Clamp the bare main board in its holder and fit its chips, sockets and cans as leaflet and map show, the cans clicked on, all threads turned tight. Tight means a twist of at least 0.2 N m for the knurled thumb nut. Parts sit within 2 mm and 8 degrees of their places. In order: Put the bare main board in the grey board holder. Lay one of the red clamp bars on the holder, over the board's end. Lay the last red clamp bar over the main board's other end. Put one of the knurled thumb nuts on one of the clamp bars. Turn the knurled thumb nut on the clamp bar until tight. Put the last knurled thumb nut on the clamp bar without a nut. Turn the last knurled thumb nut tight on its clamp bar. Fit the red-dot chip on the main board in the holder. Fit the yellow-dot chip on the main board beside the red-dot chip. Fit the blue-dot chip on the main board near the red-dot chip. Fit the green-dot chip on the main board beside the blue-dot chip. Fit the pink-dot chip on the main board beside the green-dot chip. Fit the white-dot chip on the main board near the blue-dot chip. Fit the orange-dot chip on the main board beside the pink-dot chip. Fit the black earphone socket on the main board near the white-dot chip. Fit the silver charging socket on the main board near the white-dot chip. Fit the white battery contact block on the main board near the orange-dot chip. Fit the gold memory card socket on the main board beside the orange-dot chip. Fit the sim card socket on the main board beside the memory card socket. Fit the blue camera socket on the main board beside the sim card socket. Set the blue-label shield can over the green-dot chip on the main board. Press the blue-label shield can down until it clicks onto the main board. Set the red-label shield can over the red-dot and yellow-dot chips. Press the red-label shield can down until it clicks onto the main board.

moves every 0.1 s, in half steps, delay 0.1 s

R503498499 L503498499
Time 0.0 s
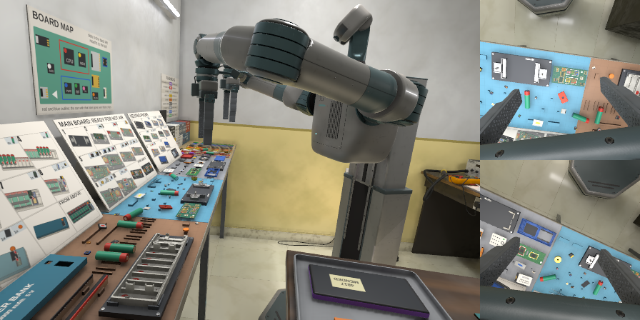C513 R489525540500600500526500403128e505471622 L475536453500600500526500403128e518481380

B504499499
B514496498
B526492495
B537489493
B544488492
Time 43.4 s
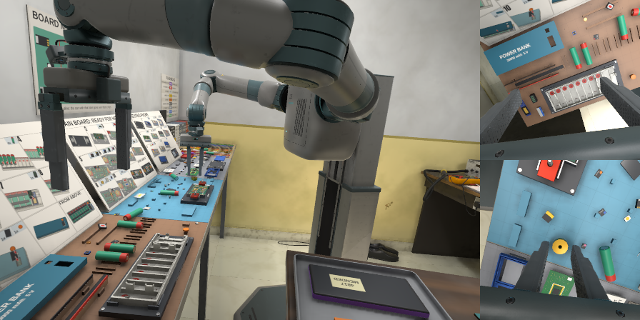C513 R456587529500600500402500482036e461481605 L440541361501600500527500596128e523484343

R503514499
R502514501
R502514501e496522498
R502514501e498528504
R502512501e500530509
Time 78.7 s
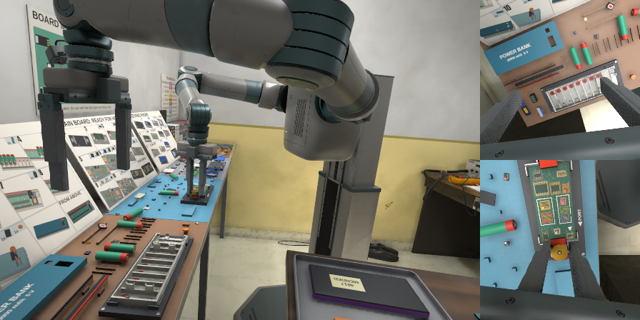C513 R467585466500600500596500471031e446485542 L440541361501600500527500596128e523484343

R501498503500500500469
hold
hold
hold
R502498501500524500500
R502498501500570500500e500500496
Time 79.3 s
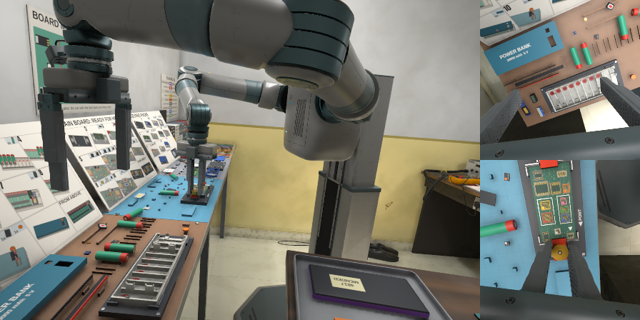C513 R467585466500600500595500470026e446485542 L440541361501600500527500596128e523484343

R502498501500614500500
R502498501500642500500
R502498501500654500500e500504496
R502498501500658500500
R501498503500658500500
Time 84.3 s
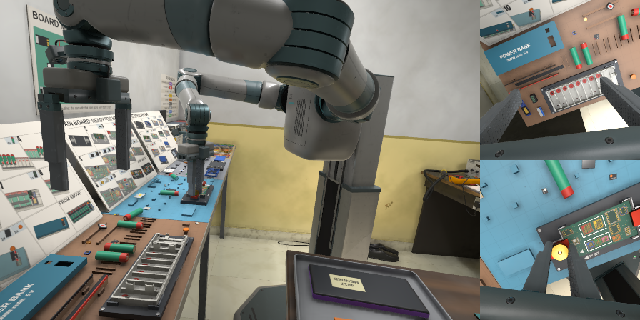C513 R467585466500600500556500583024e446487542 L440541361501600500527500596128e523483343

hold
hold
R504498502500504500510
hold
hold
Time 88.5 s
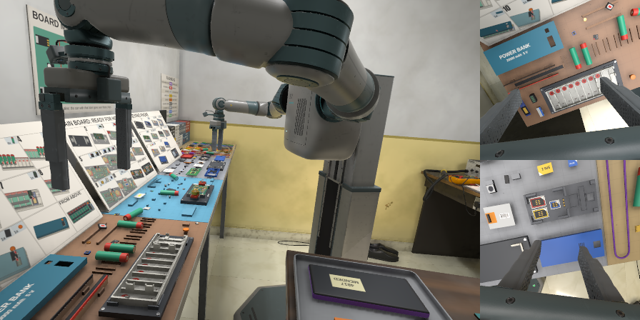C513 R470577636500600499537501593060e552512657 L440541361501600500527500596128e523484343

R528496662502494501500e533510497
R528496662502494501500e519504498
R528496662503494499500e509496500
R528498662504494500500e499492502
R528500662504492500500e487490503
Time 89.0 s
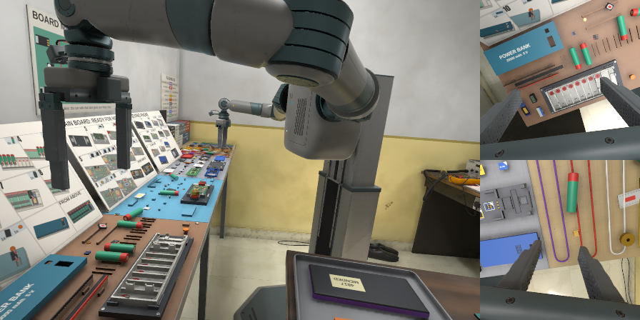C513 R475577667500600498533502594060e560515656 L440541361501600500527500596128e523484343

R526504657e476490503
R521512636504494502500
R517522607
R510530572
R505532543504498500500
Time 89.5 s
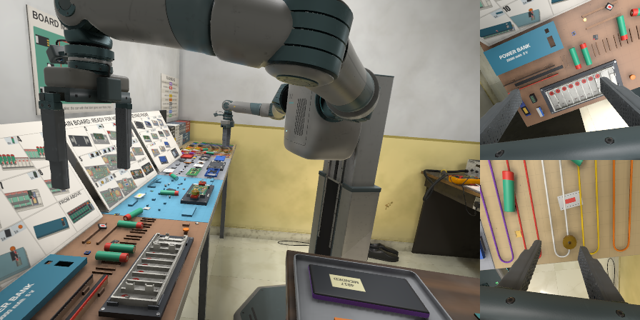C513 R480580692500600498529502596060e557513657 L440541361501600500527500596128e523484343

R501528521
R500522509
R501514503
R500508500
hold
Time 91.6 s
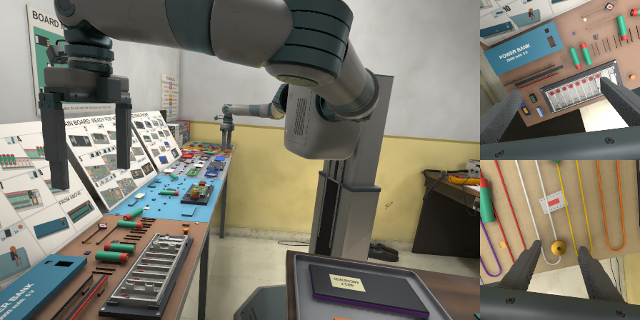C513 R480586697500600500545500589060e555513657 L440541361501600500527500596128e523483343

R504498496500574500500e498510499
hold
hold
hold
hold
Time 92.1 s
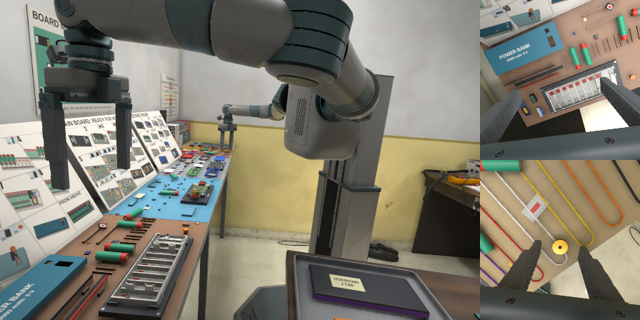C513 R480586696500600500575500566060e556515657 L440541361501600500527500596128e523484343

hold
R501498498500500500469
R501502498
R501506498
R503510499
R503512499
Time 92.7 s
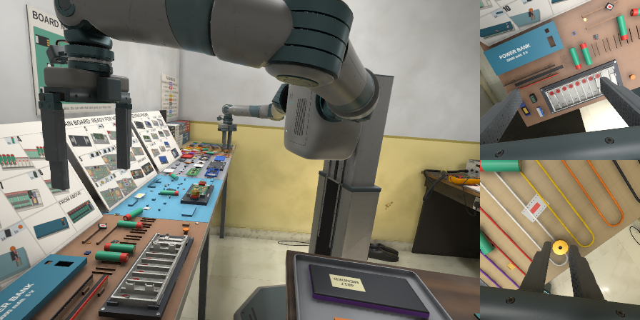C513 R480586696500600500576500566029e555515657 L440541361501600500527500596128e523484343

R503512499
R503512499
R503512499
R503512499
R503510499
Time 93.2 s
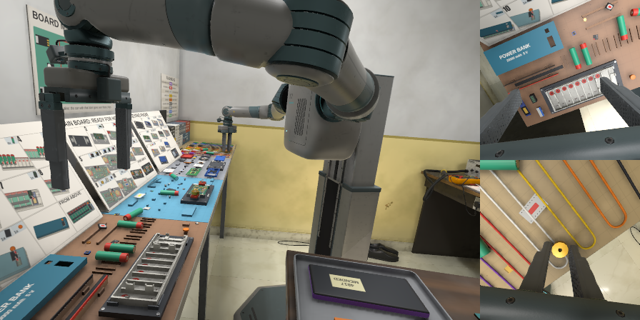C513 R480589697500600500576500566029e555515657 L440541361501600500527500596128e523484343

R503508499
hold
hold
R501498498
hold
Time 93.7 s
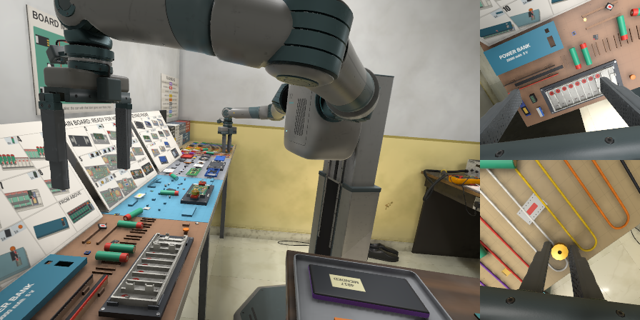C513 R481591697500600500576500566029e555515657 L440541361501600500527500596128e523484343

hold
R501498498500500500471
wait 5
R503496499
R503490499
R503480499
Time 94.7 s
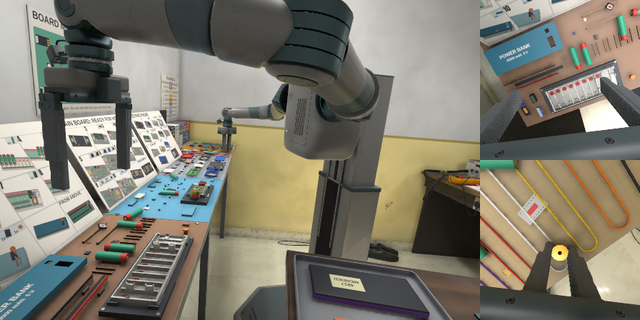C513 R480591696500600500576500566024e555515657 L440541361501600500527500596128e523484343

R503466499
R504454497
R504448497
R504448497e500498500
R503462499
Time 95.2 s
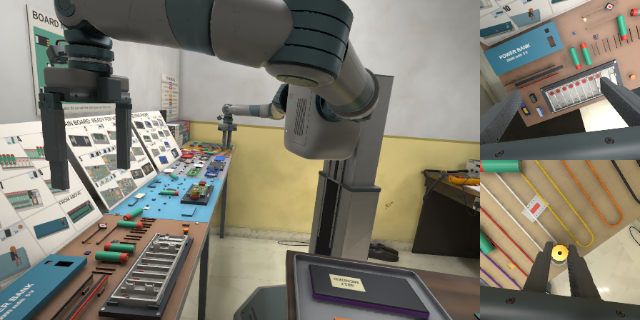C513 R480585697500600500576500566024e556514657 L440541361501600500527500596128e523484343

hold
hold
hold
hold
R501482489501480503500
R498468477501458503500
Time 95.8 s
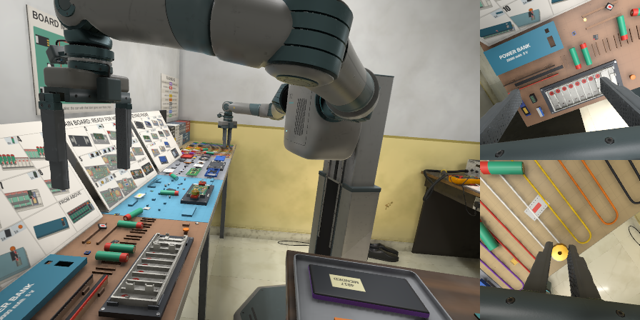C513 R480581697500600500576500566024e556514657 L440541361501600500527500596128e523484343

R495462448501430503500
R489468416500412500500e519500498
R483478384500398500500e519502498
R479486359498394499500e514504498
R477492345498390499500e507502499
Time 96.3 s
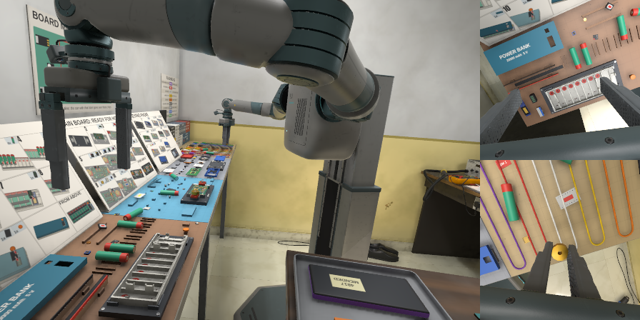C513 R479577686499600501542500591024e559514657 L440541361501600500527500596128e523484343

R477496338498390499500e497496501
R476496335498390499500e487490503
R474498334498390499500e473484504
R474498334496390498500e462484505
R474498334496388498500e448482505
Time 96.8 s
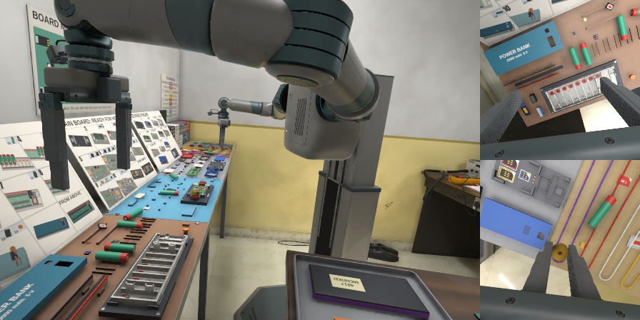C513 R474576660500600501477499597024e559513657 L440541361501600500527500596128e523484343

R476498335496388498500e433478504
R477498334497388501500e425472502
R475498333497390501500e411468500
R475498333497390501500e396458497
R476498335498390499500e379454491
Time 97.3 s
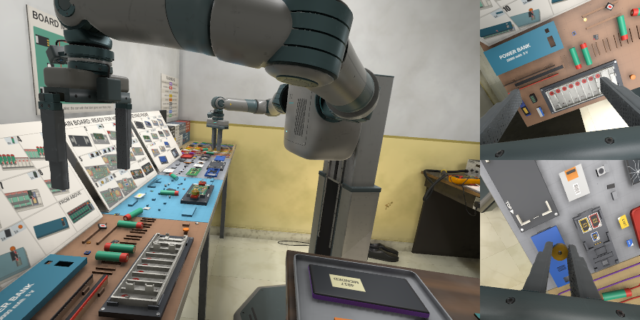C513 R469576625500600501414500550024e548509657 L440541361501600500527500596128e523483343

R476498335498390499500
R476498335498390499500
R477498334498390499500
R477498334498388499500
R477498334498388499500e330442432
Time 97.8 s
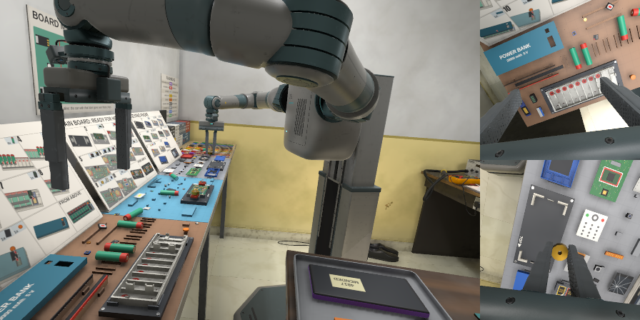C513 R464576594500600501402500480024e523499654 L440541361501600500527500596128e523484343

R478498334498388499500e329440418
R483498334498390499500
R490498334498390499500
R499498334498390499500e343460376
R511498333498390499500e354464368
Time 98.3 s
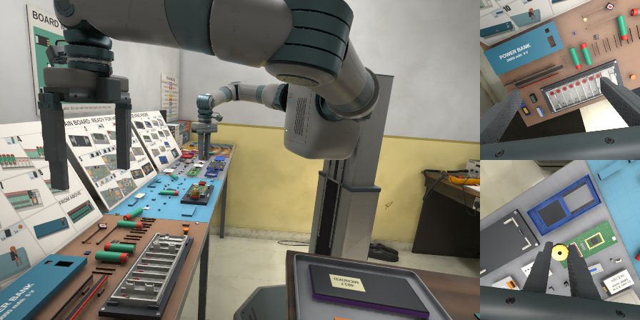C513 R460576563500600501442501419024e491489639 L440541361501600500527500596128e523483343

R519498335498390499500e363468355
R527498336498390499500e374474347
R530498338498390499500e384480339
R532500339498390499500e396484333
R533500342498390499500e409490333
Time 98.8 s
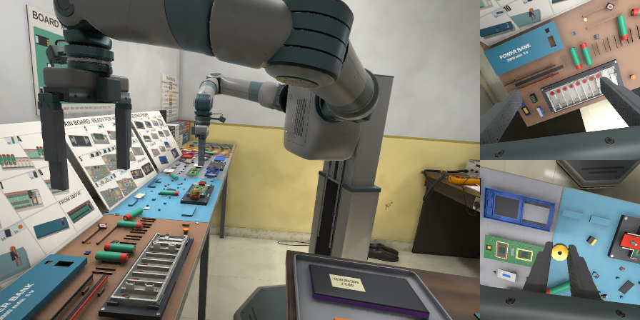C513 R462576534501600501504501400024e465482611 L440541361501600500527500596128e523483343

R529504362498390499500e429496348
R525506385497390501500e448500373
R518510415497390501500e465504406
R514514442497392501500e477508435
R508516466498404499500e486510457
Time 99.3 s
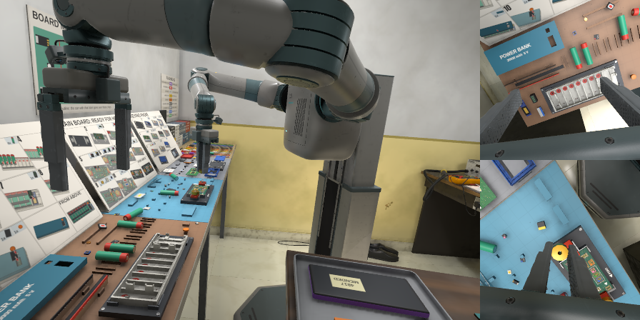C513 R467577505500600501576501434024e451481583 L440542361501600500527500596128e523483343

R505516482500420500500
R504514493500446500500
R503510499
hold
hold
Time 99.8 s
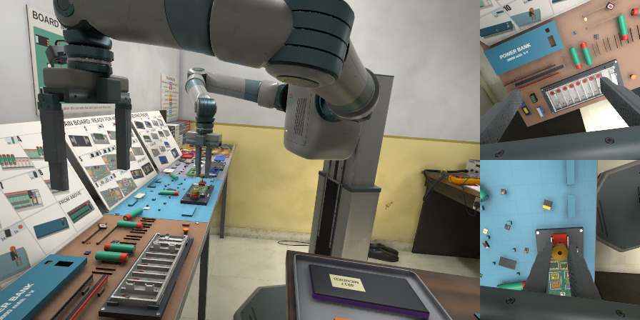C513 R468580500500600501598500479024e449482577 L440541361501600500527500596128e523483343

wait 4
R503498504
R502500505
hold
hold
hold
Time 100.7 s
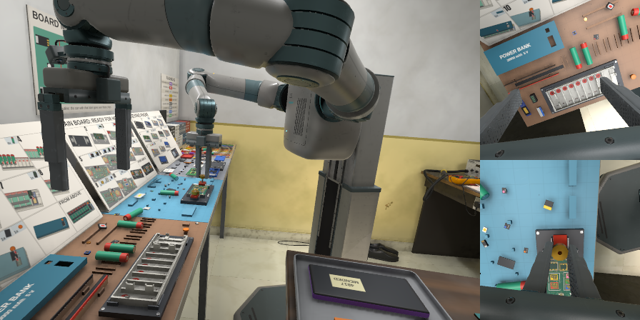C513 R468580501500600501598500480024e449483577 L440541361501600500527500596128e523483343

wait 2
R503500504497500501500
R503502504
R503508504
R501510503
R501512503
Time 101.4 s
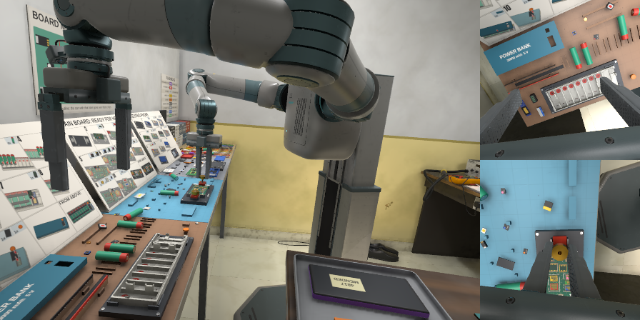C513 R469581501500600500598500480024e449483578 L440541361501600500527500596128e523483343

R501510503
R502510501
hold
R502506501
hold
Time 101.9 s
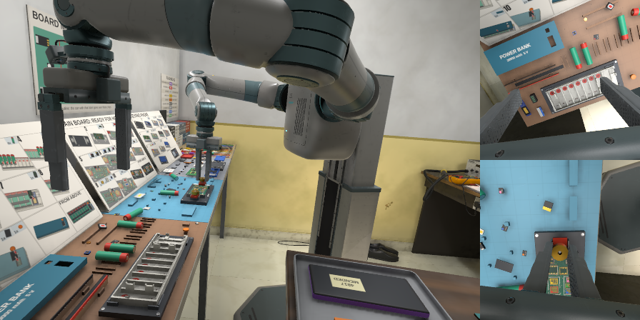C513 R468583501500600500598500480024e449485578 L440541361501600500527500596128e523483343

hold
hold
R501500503500546500504
R501500503500592500500e499508506
R501500503500632500500
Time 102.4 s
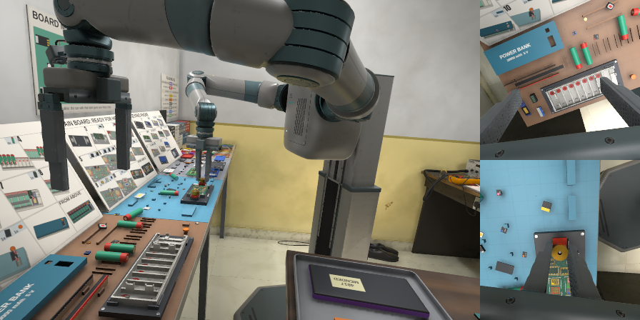C513 R468584501500600500596500471024e449486578 L440541361501600500527500596128e523483343

R501500503500648500500
R501500503500654500500e499518506
R501500503500656500500
R500500504500656500500
R500500504500656500500e501522507
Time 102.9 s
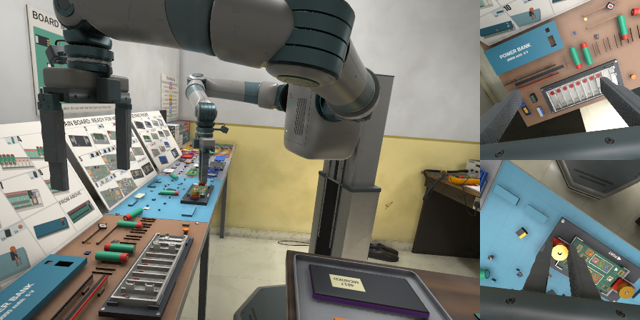C513 R469584501500600500530500405024e449489579 L440541361501600500527500596128e523483343

R500500504500656500500
R500500504500656500500e501518503
R500500504500656500500
R499500506500656500500
R501500507500656500500e502518505
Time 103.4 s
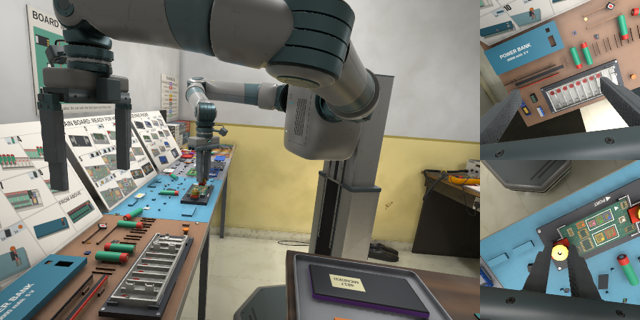C513 R469584501500600500441500419024e449492580 L440541360501600500527500596128e523483343

R501500507500656500500
R501500507502658501500
R501500507502660501500e500520504
R503500508502662501500
R503500508500660500500
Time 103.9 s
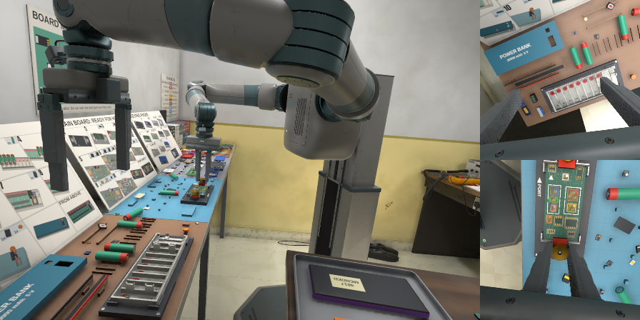C513 R468584500500600500402500521024e449496581 L440542360501600500527500596128e523483343

R503500508501658498500e503520504
R504500506501658498500
R504498506501658498500
R504498506501656498500e503522504
R504498506501656498500
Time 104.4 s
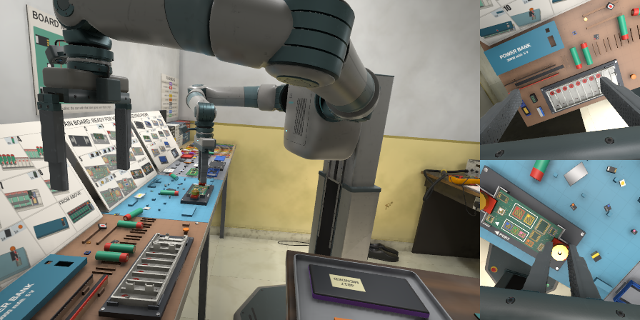C513 R468584501500600500470500595024e450500582 L440541361501600500527500596128e523483343

R504498506500656500500e503520504
R504498504500652500500
R504498504500614500500
R504498504500570500500
hold
